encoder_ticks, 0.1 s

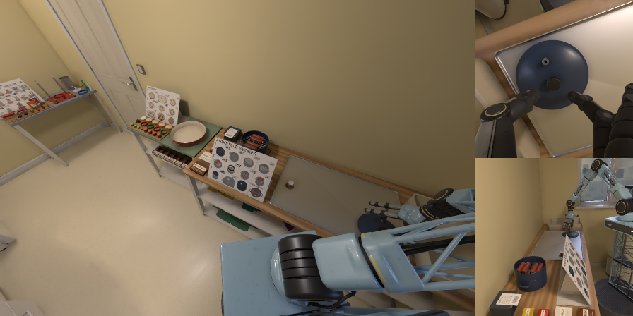R joints 99 46 25 106 -26 36 -91, 189 -622 111, 4 4 -100, 84 54 6, 53, tips 0 -39 176, 30 125 156, 0 37 178, -30 124 157. Torso joints 602. Base. Camera 17 192 932, 66 -9 -74, -13 -99 0
3170,2567,2334,3259,1752,2454,1011,53,0,-39,176,30,125,156,0,37,178,-30,124,157,602,0,0,2048

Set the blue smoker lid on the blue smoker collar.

3167,2564,2331,3263,1749,2448,1015,53,0,-39,176,30,125,157,0,36,178,-30,124,158,602,0,0,2048
